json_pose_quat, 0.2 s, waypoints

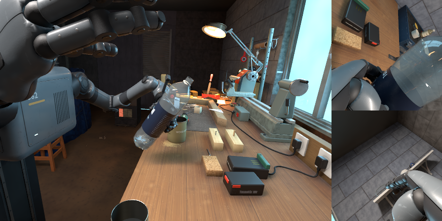R 469 -308 462, 75 64 15, 53 -72 44, 96, tips 17 -13 122, 29 106 124, 6 107 125, -18 107 121. L 469 129 220, -30 -95 -8, -78 20 60, 80, tips 15 -3 124, 28 -99 125, 6 -98 125, -17 -98 121. Camera 544 -523 428, -9 96 -27, 99 10 4
{"right": {"position": [0.469, -0.308, 0.462], "rotation": [0.095, -0.544, -0.359, -0.752], "gripper": 0.096, "thumb": [0.017, -0.013, 0.122], "index": [0.029, 0.106, 0.124], "middle": [0.006, 0.107, 0.125], "ring": [-0.018, 0.107, 0.121]}, "left": {"position": [0.469, 0.129, 0.220], "rotation": [0.646, 0.598, -0.425, 0.209], "gripper": 0.080, "thumb": [0.015, -0.003, 0.124], "index": [0.028, -0.099, 0.125], "middle": [0.006, -0.098, 0.125], "ring": [-0.017, -0.098, 0.121]}}

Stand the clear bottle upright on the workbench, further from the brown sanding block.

{"right": {"position": [0.468, -0.308, 0.463], "rotation": [0.095, -0.543, -0.360, -0.752]}, "left": {"position": [0.488, 0.098, 0.219], "rotation": [0.631, 0.559, -0.483, 0.235], "gripper": 0.065, "thumb": [0.018, -0.029, 0.124], "index": [0.027, -0.086, 0.128], "middle": [0.006, -0.086, 0.125], "ring": [-0.017, -0.095, 0.121]}}
